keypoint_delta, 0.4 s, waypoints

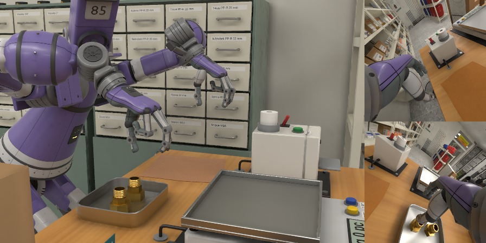R -72 222 811, 14 99 -9, 87 -16 -47, 60, tips 15 9 124, 24 84 125, 7 84 125, -10 40 66. L 86 173 1108, 0 100 -2, -94 0 33, 60, tips 15 -9 124, 24 -84 125, 7 -84 125, -10 -40 66. Camera 333, 0 20 98, 100 0 0

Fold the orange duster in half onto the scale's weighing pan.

R582538593460493506486514544t500500500i500500500m500500500r500500500 L470585484494501499502501497t500500500i500500500m500500500r499500500
